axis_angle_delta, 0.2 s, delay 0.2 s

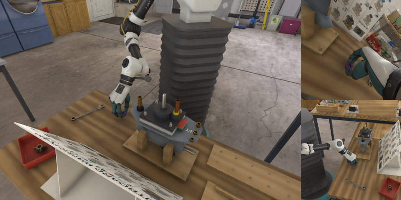R 292 -453 38, 0 0 -100, 71 -70 0, 24, tips 15 26 124, 23 65 125, 6 66 125, -10 41 58, -22 41 52. Base. Camera 891 -458 562, -77 18 -61, 21 98 1

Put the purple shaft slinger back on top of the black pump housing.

position: 0.1 0.1 0.2; rotation: 0.50 0.76 -0.42 0.1; gripper: 0.9; thumb: 0.1 0.9 -0.2; index: -0.1 -0.6 -0.1; middle: 0.0 -0.5 -0.1; ring: -0.1 0.1 0.0; little: 0.0 0.0 0.1
base: 0.0 0.0 0.0
